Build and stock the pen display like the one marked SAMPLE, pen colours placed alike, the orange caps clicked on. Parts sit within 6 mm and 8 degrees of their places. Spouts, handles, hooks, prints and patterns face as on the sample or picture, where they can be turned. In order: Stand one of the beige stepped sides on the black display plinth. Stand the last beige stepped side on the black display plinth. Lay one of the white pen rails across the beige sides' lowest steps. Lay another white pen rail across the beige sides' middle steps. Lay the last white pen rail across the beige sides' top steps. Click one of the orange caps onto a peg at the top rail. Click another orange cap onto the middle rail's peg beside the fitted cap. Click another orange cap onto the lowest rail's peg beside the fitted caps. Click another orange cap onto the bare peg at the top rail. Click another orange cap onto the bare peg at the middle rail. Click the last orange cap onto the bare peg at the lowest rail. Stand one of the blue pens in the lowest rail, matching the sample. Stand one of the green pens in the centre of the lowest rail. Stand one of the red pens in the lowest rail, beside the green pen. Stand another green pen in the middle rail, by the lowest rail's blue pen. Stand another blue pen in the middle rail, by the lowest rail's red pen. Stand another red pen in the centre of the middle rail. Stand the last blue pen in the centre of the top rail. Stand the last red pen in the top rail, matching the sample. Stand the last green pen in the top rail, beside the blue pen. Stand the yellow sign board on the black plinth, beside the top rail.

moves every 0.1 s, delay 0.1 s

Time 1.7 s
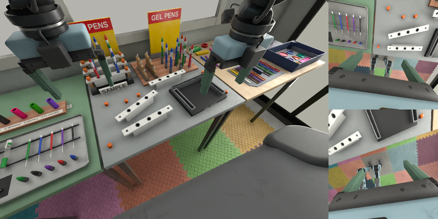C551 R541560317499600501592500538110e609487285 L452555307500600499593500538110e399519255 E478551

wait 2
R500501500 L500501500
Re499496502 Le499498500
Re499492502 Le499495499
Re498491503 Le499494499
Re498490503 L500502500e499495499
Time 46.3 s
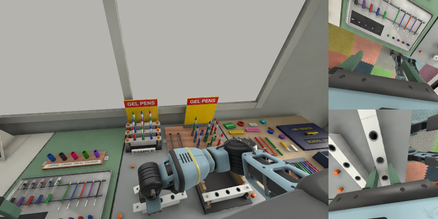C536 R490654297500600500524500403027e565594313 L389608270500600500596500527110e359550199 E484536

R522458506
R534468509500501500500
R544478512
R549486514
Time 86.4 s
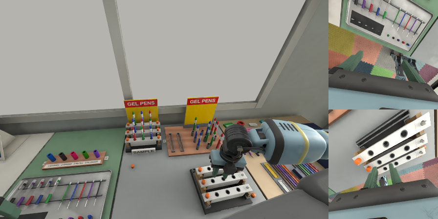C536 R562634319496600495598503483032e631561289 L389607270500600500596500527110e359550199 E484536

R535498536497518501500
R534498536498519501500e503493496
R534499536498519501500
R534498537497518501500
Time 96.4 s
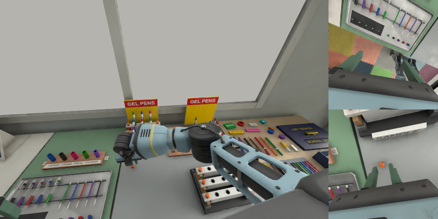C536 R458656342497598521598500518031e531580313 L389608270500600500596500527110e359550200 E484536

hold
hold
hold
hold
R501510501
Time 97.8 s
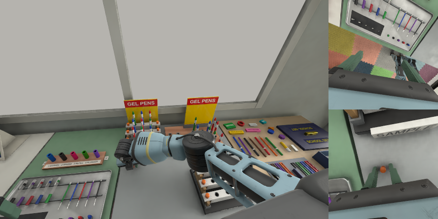C536 R458666343496598521598500518029e529584309 L389608270500600500596500527110e359550200 E484536

hold
hold
hold
R502494500
R506487500
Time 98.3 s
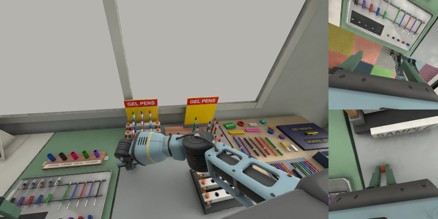C536 R458665343496598521598500518014e529583310 L389608270500600500596500527110e359550200 E484536

R518483499
R532482498
R543483499
R549486498
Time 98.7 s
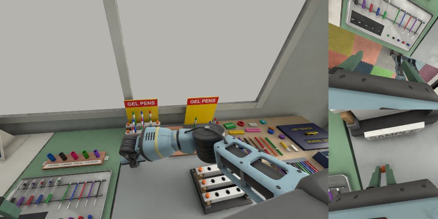C536 R466659342496597522598500518014e539580316 L389608270500600500596500527110e359550200 E484536

R551487498
R550488498
R550488498
R551488497
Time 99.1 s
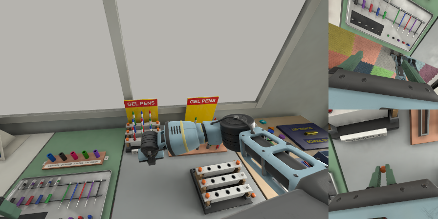C536 R490652342496597522598500518014e568574321 L389608270500600500596500527110e359550199 E484536

R551487497
R550488496
R549488494
R549487494
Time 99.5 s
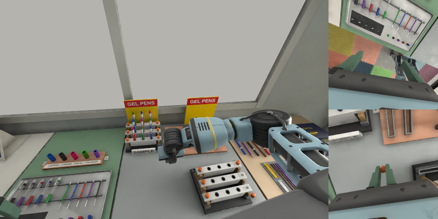C536 R510647340496597522598500518014e585570319 L389608270500600500596500527110e359550199 E484536

R549487493
R549488491
R549488490
R548488489499501500500
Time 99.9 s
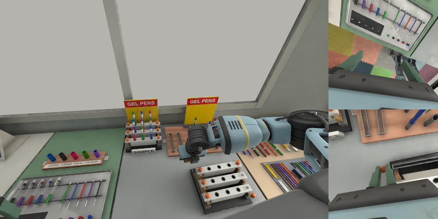C536 R532641337496597522598500518014e606564311 L389608270500600500596500527110e359550199 E484536

R548488488
R548487488
R547487487
R547488486
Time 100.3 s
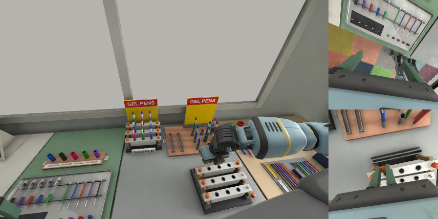C536 R556634331496598521598500518014e629558291 L389608270500600500596500527110e359550199 E484536

R547488486
R547488486
R545493487
R541501488
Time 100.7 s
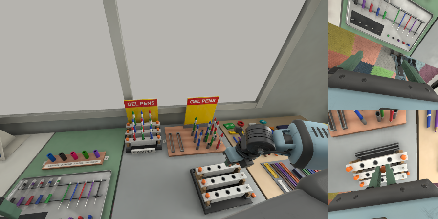C536 R577629325496598521598500518014e641553269 L389608270500600500596500527110e359550200 E484536

R531513491500500500500
R520522494
R510521497
R503514499
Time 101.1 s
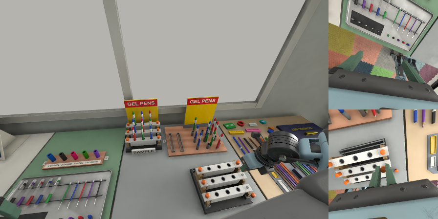C536 R590636322496598521598500518014e644552262 L389608270500600500596500527110e359550200 E484536

R500506500
hold
hold
hold
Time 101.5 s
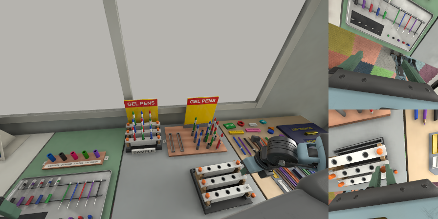C536 R590638321496598521598500518014e644552263 L389608270500600500596500527110e359550200 E484536

hold
R500506501
R501512501
R501516501500499500500
R500516501
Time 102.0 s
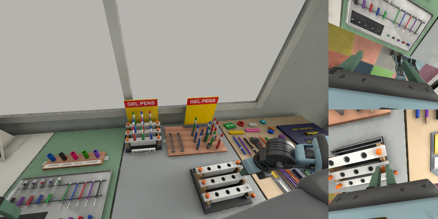C536 R590643322496598521598500518014e643553265 L389608270500600500596500527110e359550200 E484536

R500513500
R500510499
hold
R500510499
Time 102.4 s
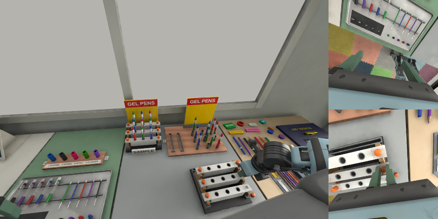C536 R590645323497597523598499519014e643553267 L389608271500600500596500527110e359550200 E484536

hold
hold
R500504499
R500500499
R500499499
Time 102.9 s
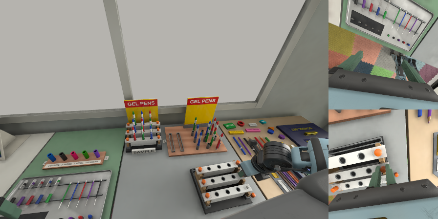C536 R590644322497598522598499519014e643553266 L389608270500600500596500527110e359550200 E484536

hold
hold
hold
R500499499500500500510
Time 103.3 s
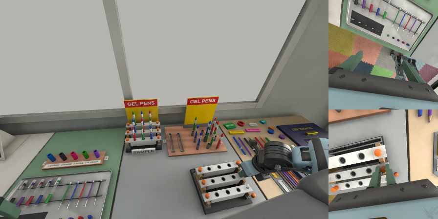C536 R590644322496598522598500519014e643553265 L389607270500600500596500527110e359550199 E484536

hold
hold
hold
hold
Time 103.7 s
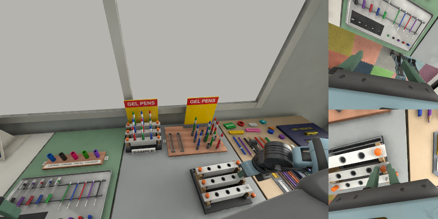C536 R590644322496598522598500519024e643553265 L389608270500600500596500527110e359550199 E484536

hold
R500493500
R501487500500501500500
R503487497499504501500
R505490494498508503500e504499487
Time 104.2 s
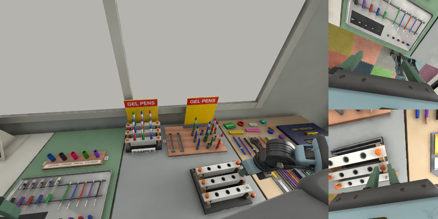C536 R591640321496598521599500516024e644552263 L389608270500600500596500527110e359550200 E484536

R505494494497512505500e504501486
R505497494496516506500
R506498494496517506500
R505499494496517506500
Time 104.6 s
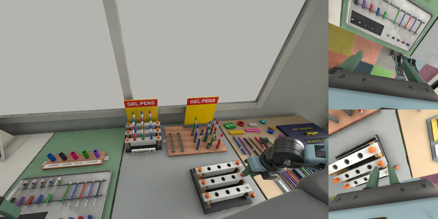C536 R593638319493598518600508497024e645552258 L389607270500600500596500527110e359550200 E484536

R505499494496517506500
R506500493496517506500
R506500493496517506500
R505500494496517506500
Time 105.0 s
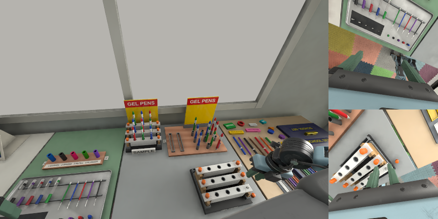C536 R595638316488598515594516470024e645551254 L389608270500600500596500527110e359550200 E484536

R504500494496517506500
R505501494496517506500
R505502494496516506500
R505502494496516506500
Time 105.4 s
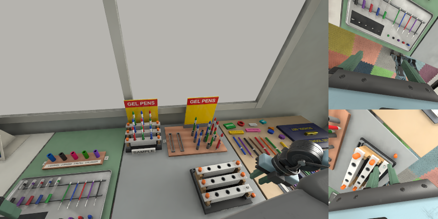C536 R597638313482598513581522446024e646550250 L389608270500600500596500527110e359550200 E484536

R505503494496517506500e501502488
R505504495496517506500
R504504496496517506500
R503505496496517506500
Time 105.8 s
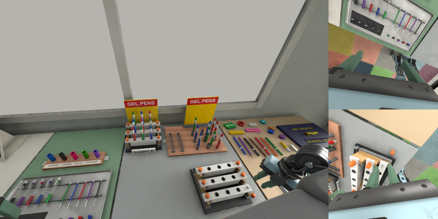C536 R600639311476596512562525426024e646550245 L389607270500600500596500527110e359550200 E484536

R503506496496517506500
R503507496496517506500
R503507497496516506500
R502507498496516506500e500503496
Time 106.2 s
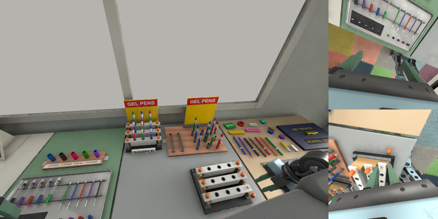C536 R601642309470594514535524409024e646550243 L389607270500600500596500527110e359550199 E484536

R501507499497517506500e500504495
R501508499497517506500
R501508499496517506500
R501508499496517506500
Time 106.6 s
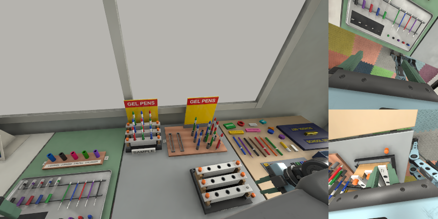C536 R602646308465592517508521403024e646551242 L389608270500600500596500527110e359550200 E484536

R500507500496517506500
R500508500496517506500
R500508500496516506500
R500508500496516506500e500504499
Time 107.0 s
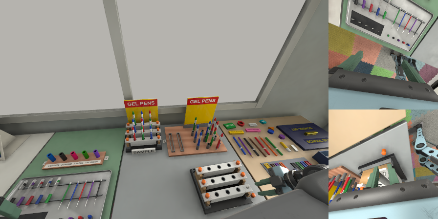C536 R602649308462590521480514403024e646551242 L389608270500600500596500527110e359550200 E484536

R500508500496517506500
R500508501496517506500
R500508500496517506500e500495509
R500508501497516505500
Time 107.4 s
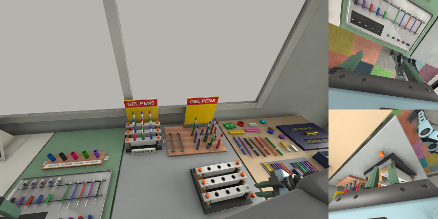C536 R602653309459588526455506411024e646551244 L389608270500600500596500527110e359550200 E484536

R500508501497512504500
R500507500498508503500
R500504500
hold
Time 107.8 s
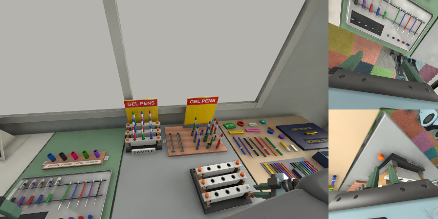C536 R602656309459587529443501418024e646551246 L389608271500600500596500527110e359550200 E484536

hold
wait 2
R502509500e499500511
R503518500e498502520
R502519500e498505518
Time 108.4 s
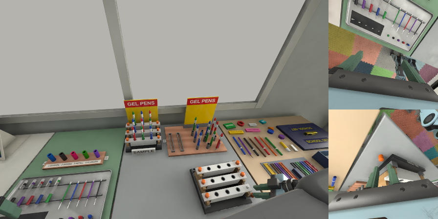C536 R602659309459587529443501418024e646552251 L389608270500600500596500527110e359550200 E484536

R501514501e498505514
R501508500
hold
hold
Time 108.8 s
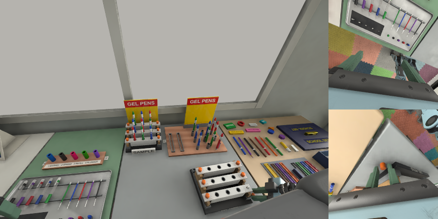C536 R603664309459587529443501418024e645553254 L389608270500600500596500527110e359550199 E484536

R500500500500500500475
hold
hold
hold
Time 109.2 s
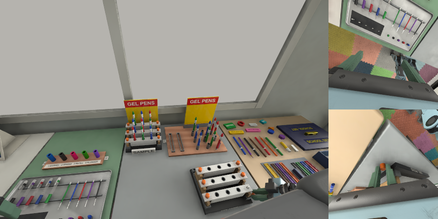C536 R603664309459586529443501418015e645553254 L389607270500600500596500527110e359550199 E484536

hold
hold
R499494500
R499487500
R500478500
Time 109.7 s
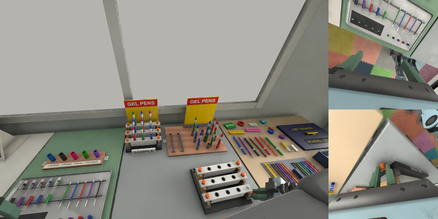C536 R603661309459587529443501418015e646551252 L389607270500600500596500527110e359550199 E484536

R498470500
R493465501
R487465503e500488483
R481475504e500494492
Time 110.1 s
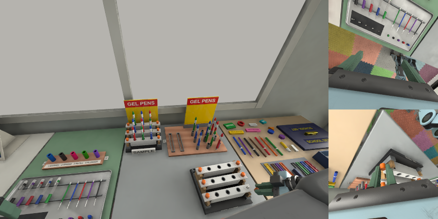C536 R601649309459587529443501418015e646546246 L389607270500600500596500527110e359550199 E484536

R478485505
R482493504
R489497502
R495498501
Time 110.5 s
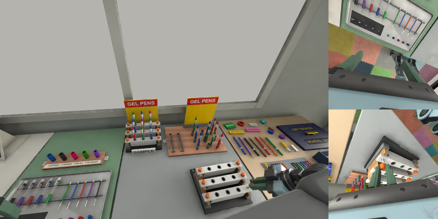C536 R592642311459587529443501418015e646544245 L389608270500600500596500527110e359550199 E484536

hold
hold
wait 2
R500507500
R500513499499500499500
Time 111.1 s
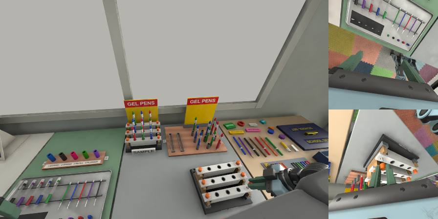C536 R592643311459586529443501418015e646545246 L389607270500600500596500527110e359550199 E484536

R500515499
R501515500
R500513500
R501512500
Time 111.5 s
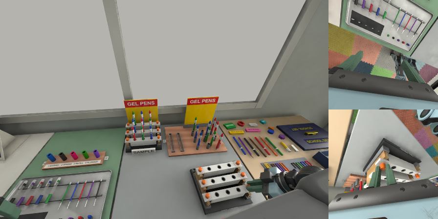C536 R592648311460587529444501417015e646546250 L389607270500600500596500527110e359550200 E484536

hold
R501512500
hold
hold
